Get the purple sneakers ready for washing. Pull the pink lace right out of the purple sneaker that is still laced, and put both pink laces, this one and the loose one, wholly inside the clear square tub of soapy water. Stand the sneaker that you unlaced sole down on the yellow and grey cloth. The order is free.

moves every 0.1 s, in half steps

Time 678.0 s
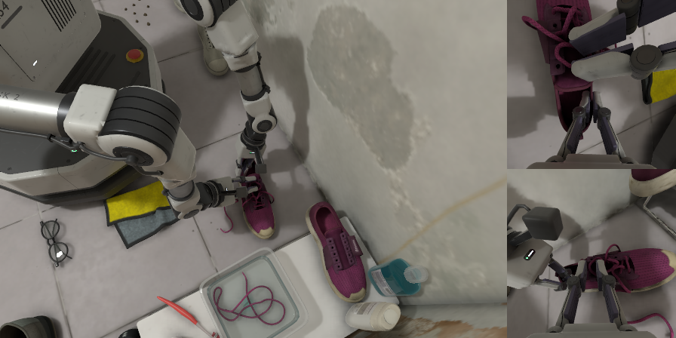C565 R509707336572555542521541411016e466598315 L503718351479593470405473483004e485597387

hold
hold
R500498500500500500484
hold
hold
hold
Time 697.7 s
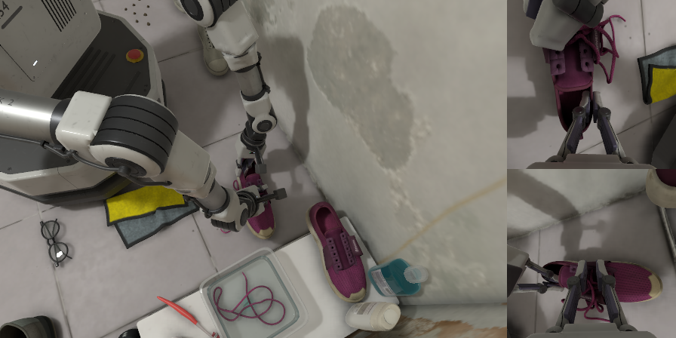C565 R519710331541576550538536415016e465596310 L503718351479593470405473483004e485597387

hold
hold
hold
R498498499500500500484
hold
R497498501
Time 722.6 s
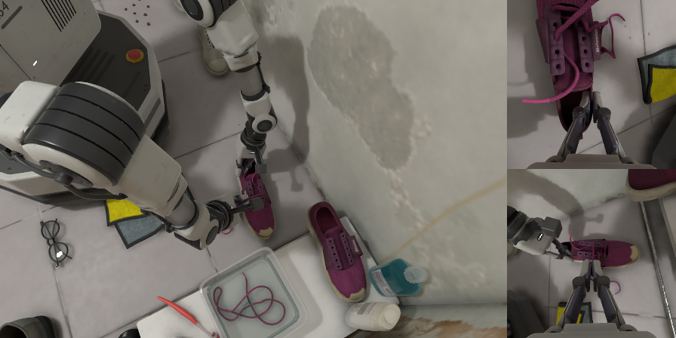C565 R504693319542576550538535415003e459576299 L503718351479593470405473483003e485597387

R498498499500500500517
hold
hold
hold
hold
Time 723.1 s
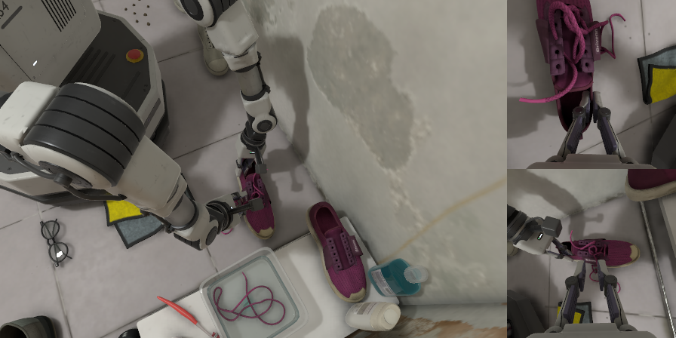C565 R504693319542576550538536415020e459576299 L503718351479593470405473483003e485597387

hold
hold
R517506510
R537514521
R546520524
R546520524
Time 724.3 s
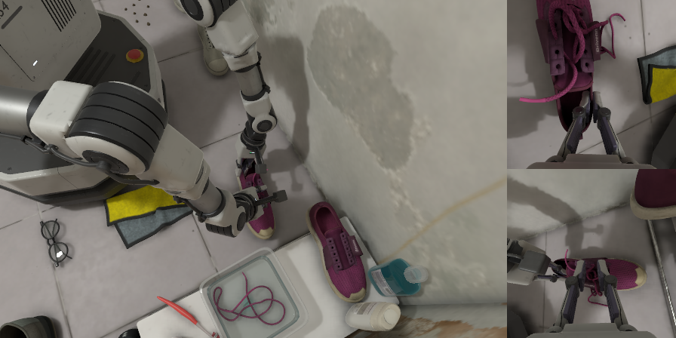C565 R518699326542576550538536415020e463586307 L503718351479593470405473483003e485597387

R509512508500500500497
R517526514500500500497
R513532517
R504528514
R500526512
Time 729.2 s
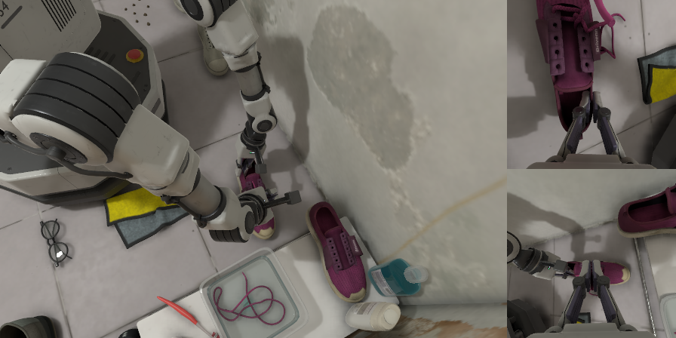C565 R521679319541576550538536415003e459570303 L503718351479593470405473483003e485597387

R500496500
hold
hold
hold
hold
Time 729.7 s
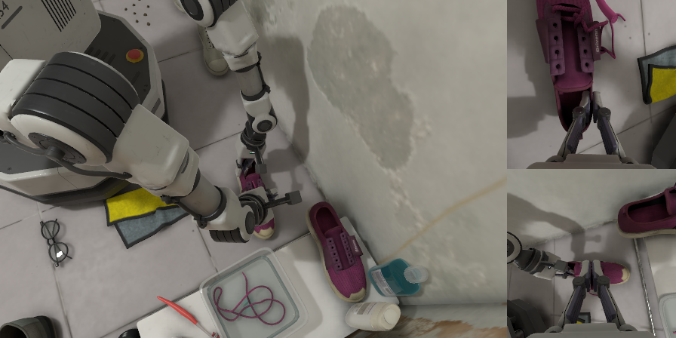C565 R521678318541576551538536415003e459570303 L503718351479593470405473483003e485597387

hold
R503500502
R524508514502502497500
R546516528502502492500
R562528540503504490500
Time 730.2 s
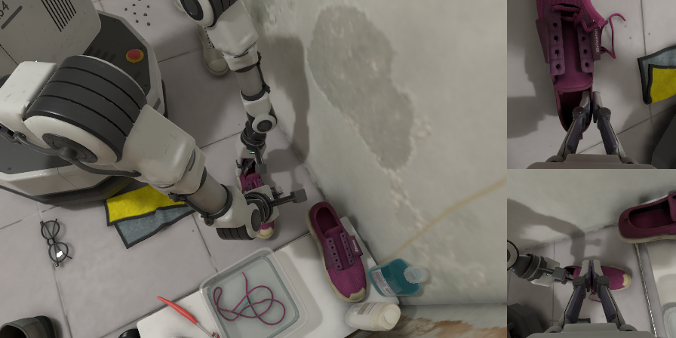C565 R526680321543574551538536415003e460574305 L503718351479593470405473483003e485597387

R568532546504506489500
R561538546504506489500
R551540545504504489500
R543544545503504490500
R537546544503504490500
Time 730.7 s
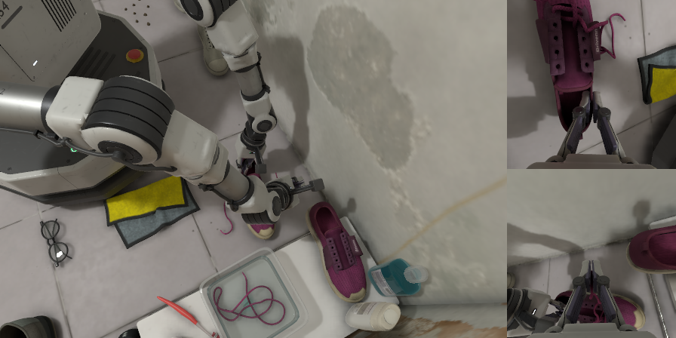C565 R541691333551569552538536415003e465591313 L503718351479593470405473483003e485597387

R531542538503504490500
R525536533502504492500
R514520520
R503506506501502498500
hold
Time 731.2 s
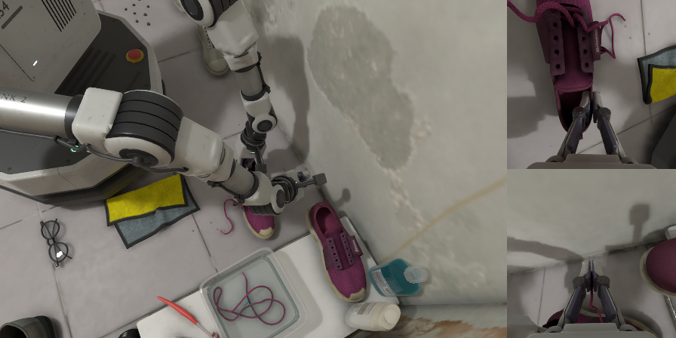C565 R546698339555566552538536415003e466602317 L503718351479593470405473483003e485597387

R499498502
R499498502
hold
R498498499500500500513
hold
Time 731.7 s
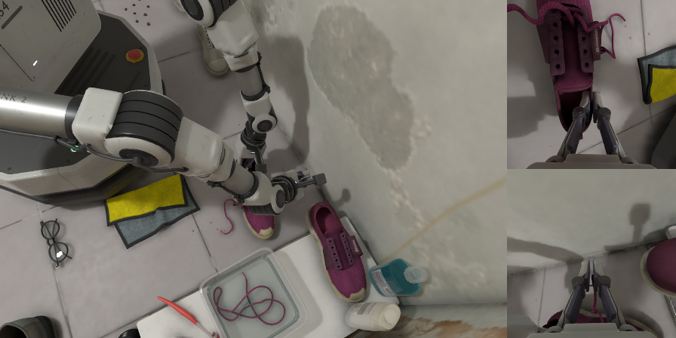C565 R546698339555565552538536415010e466602317 L503718351479593470405473483003e485597387

hold
hold
hold
hold
hold
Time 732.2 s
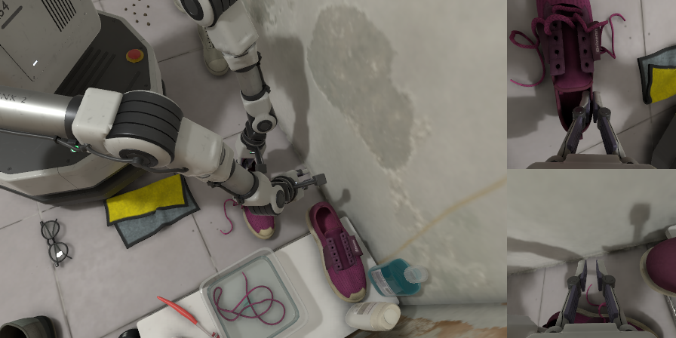C565 R546698339555565552538536415016e466602317 L503718351479593470405473483003e485597387

hold
hold
R478492485500502500500
R460486468499504502500
R449482460498506503500
R445484460498506503500
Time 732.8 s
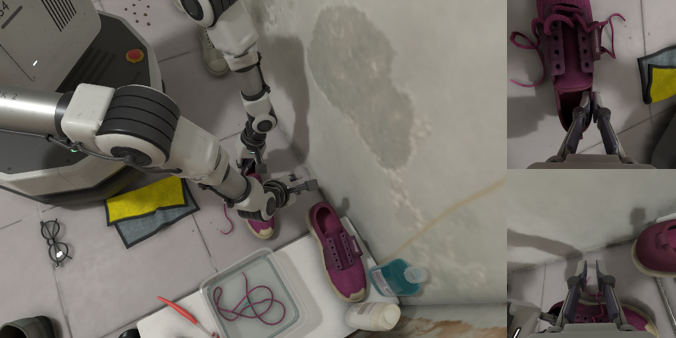C565 R540696334556566550535536414016e465595314 L503718351479593470405473483003e485597387

R444492461500504504500
R442502465500504504500
R439512470499506506500
R438518472
R439522475498504503500
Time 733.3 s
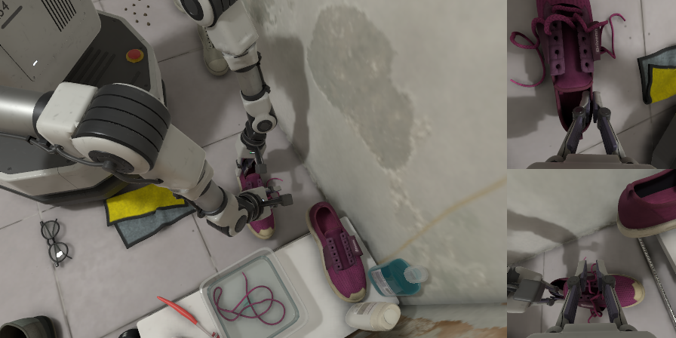C565 R525698325556568547530536412016e464588307 L503718351479593470405473483003e485597387

R439522475498506503500
R444518477499506506500
R455514482
R471508490
hold
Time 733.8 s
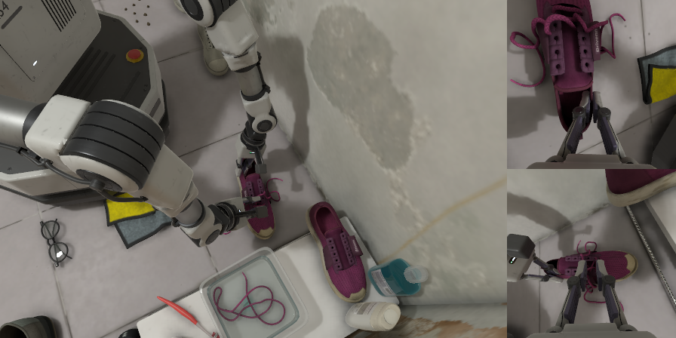C565 R512702320556570544525537410016e462588301 L503718351479593470405473483003e485597387

hold
hold
R506508506497500505497
R513518510497500510500
R515522513495500513500
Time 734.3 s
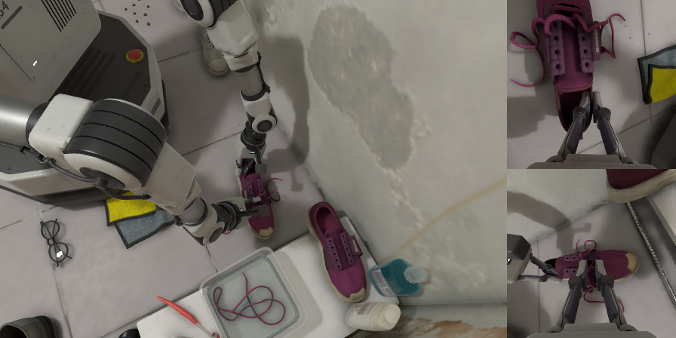C565 R513704321553573544524536410013e463589303 L503718351479593470405473483003e485597387

R514522512495498513500
R514520512498498512500
R512518511499498511500
R508512509498500508500
hold
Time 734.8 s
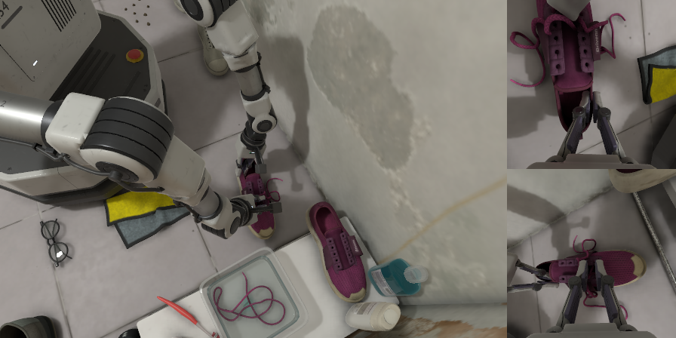C565 R517710324544579543522537410013e464593307 L503718351479593470405473483003e485597387

hold
hold
hold
R499504502
R497512505
R495518509
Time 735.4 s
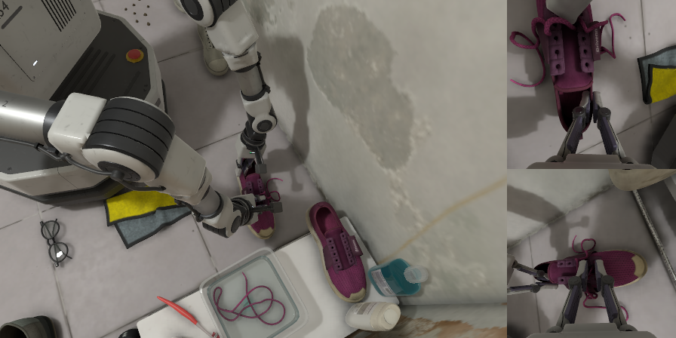C565 R517711324544579542521537409013e464594308 L503718351479593470405473483003e485597387

R495518509
hold
R498504503
hold
R499500502
hold
R499500502500500500494
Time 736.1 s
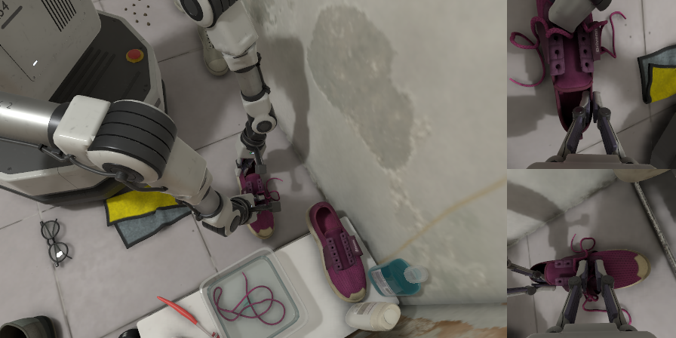C565 R516714325544579542521536409013e465597308 L503718351479593471405473483003e484597387

R498500503500500500494
R498500503500500500494
R496500503500498500495
hold
hold
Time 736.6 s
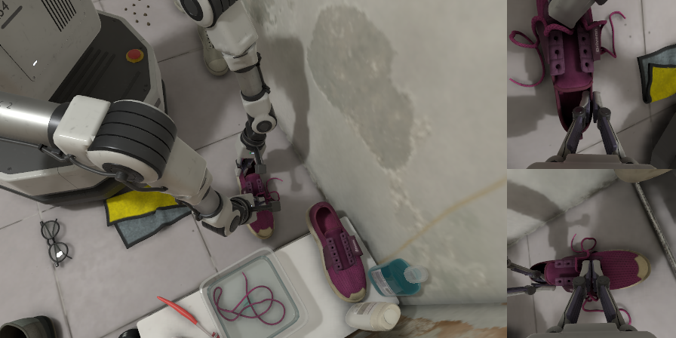C565 R516714325544579542522536409002e465597308 L503718351479593471405473483003e484597387

hold
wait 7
R507492499
R515486497
R514488496
hold
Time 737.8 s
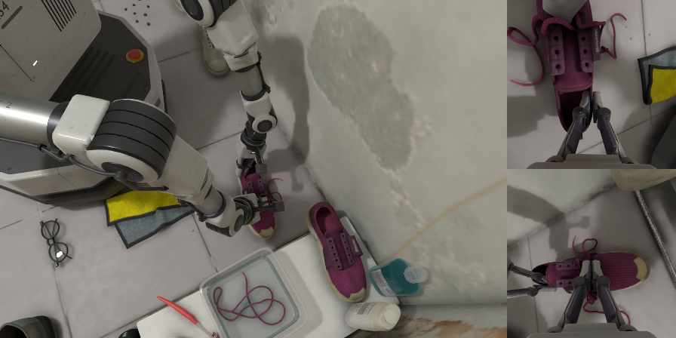C565 R518712325544579543522537410002e465596308 L503718351479593470405473483003e485597387

R503496499
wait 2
R500498500
R502498501
R509496500
R517496503
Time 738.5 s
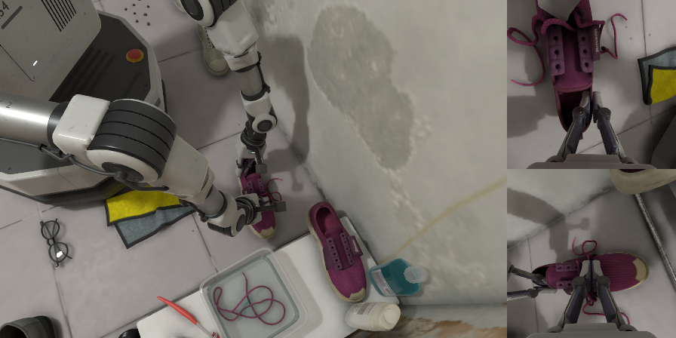C565 R519712325544579543522537410002e465596308 L503718351480593470405473482003e485597387

R515496502
hold
hold
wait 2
R504498500498502499512
hold
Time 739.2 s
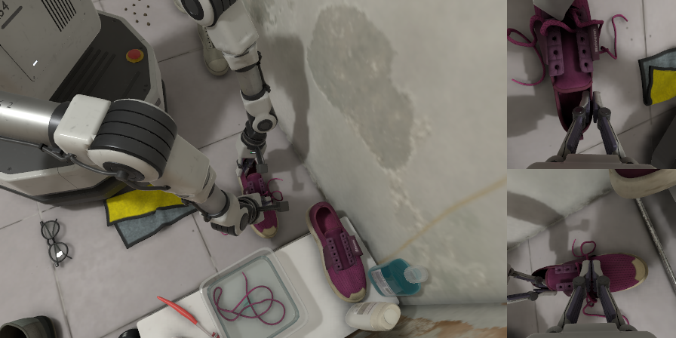C565 R520712325544579542522536409004e465596309 L503718351480593470405473481004e485597387

hold
hold
hold
hold
hold
R491484495
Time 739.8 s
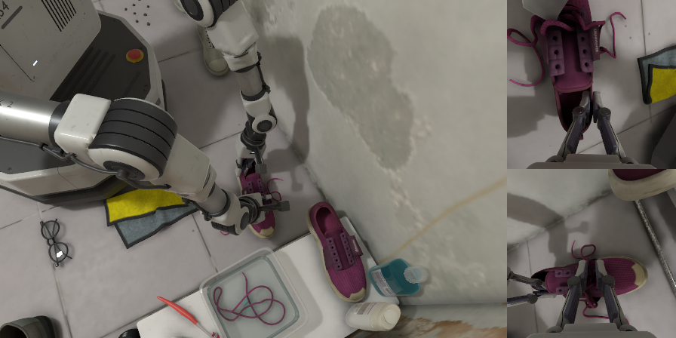C565 R521712325544579542521536409014e465596309 L503718351479593470405473483004e485597387

R483474490
R476476489
R473486494
R481492496
hold
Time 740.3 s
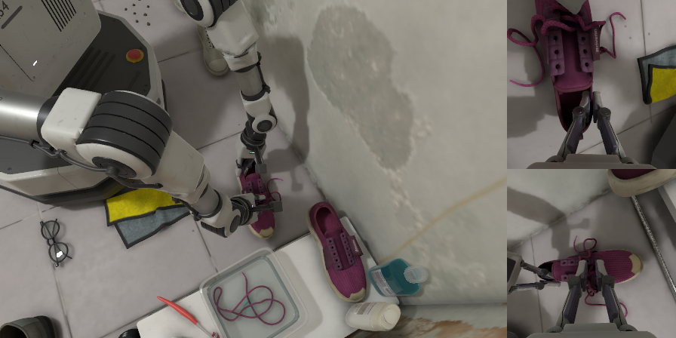C565 R516707323544579542521536409014e464590307 L503718351479593470405473483004e485597387

hold
hold
R478498499502500497510
R454496497502500492500
R440494496503502490500
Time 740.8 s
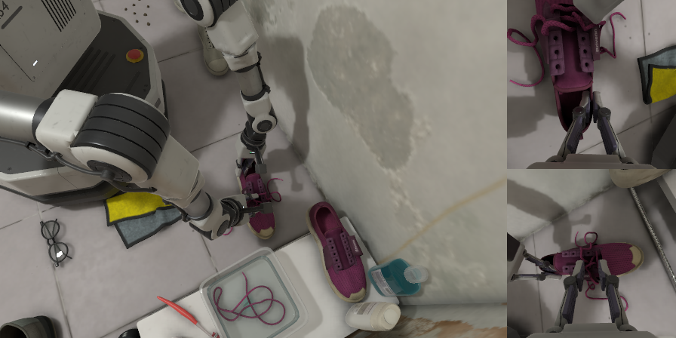C565 R510707322547577543522536409024e464589306 L503718351479593470405473483004e485597387

R439496498504502489500
R443506500504502489500
R449516505501502489500
R461526512501502489500
R471532516502500492500
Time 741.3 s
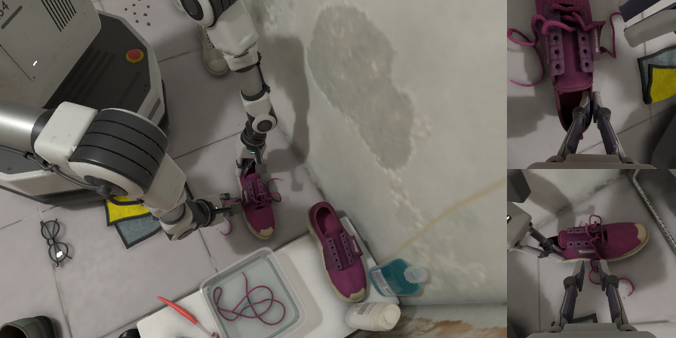C565 R497711324556571543524536410024e463592302 L503718351479593470405473483004e485597387

R479534518504500493500
R484530516501502494500
R491518511500502496500
hold
R500498500
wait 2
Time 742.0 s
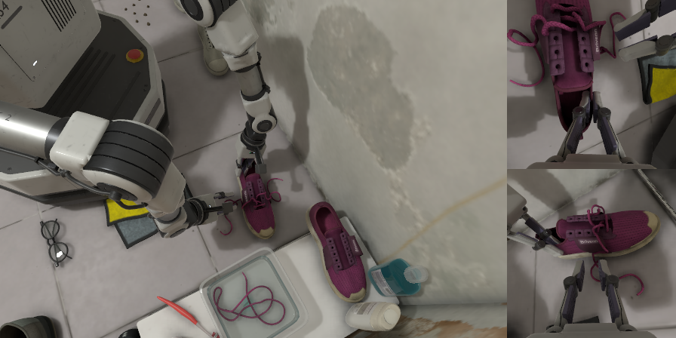C565 R495716326558569544525536410024e463600302 L503718351479593470405473483004e485597387

R498508503
R498518508
R496524511
R498524512
R499524511
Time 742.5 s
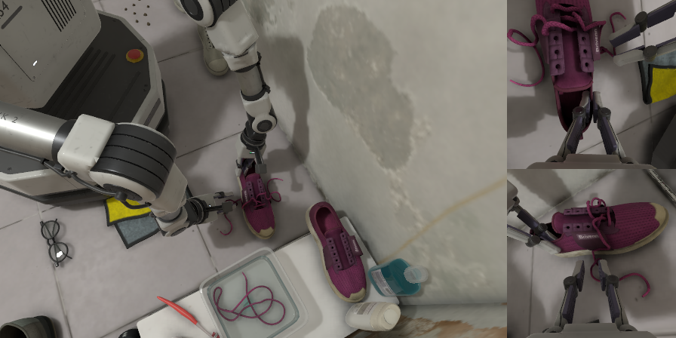C565 R494720328558569544525536410024e464604304 L503718351479593470405473483004e485597387

R498520508
R497512505
hold
hold
hold
hold
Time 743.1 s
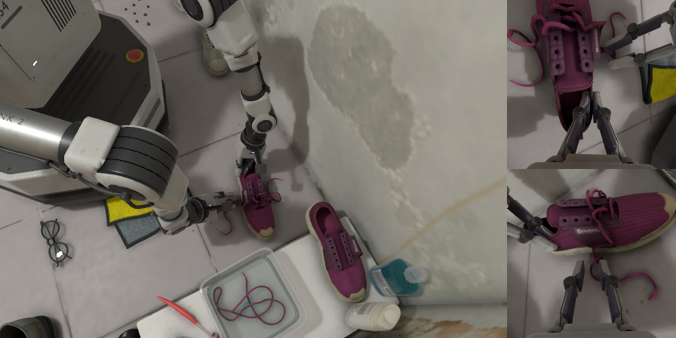C565 R494724329558569544525536410024e464608305 L503718351479593470405473483004e485597387

R500498500500500500476
hold
hold
hold
hold
hold
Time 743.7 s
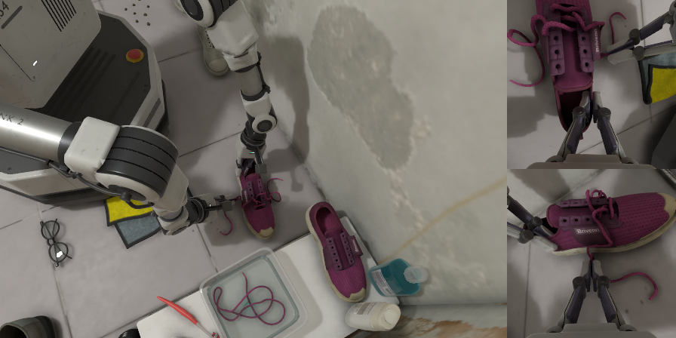C565 R494724329558569544525536410002e463608305 L503718351479593470405473483004e485597387

R503472490
R506446478
R510426471
R510420469
R511416467
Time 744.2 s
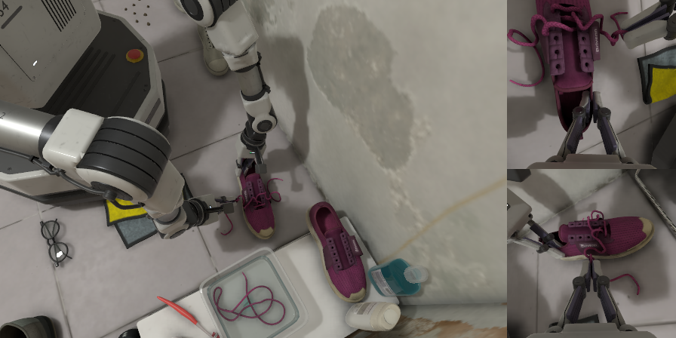C565 R495711324558569543525536410002e463594301 L503718351479593470405473483004e485597387

R516416468
R529418473
R544424479
R561432486
R575440494
